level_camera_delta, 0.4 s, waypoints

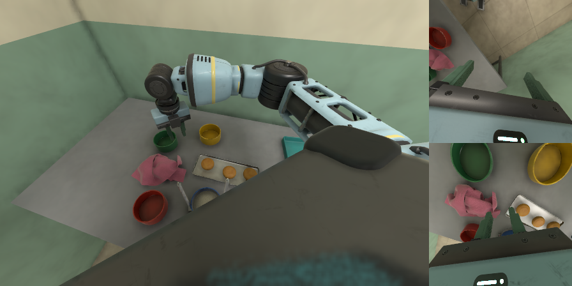R -139 405 361, 1 100 -1, 89 0 45, 36. L -504 228 -63, 0 100 0, -88 0 -48, 110. Base. Head -29 52. Camera 573, 0 78 62, 100 0 0

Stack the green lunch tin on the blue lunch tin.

R458548566501555500503 L500500500 B500500500 E500500
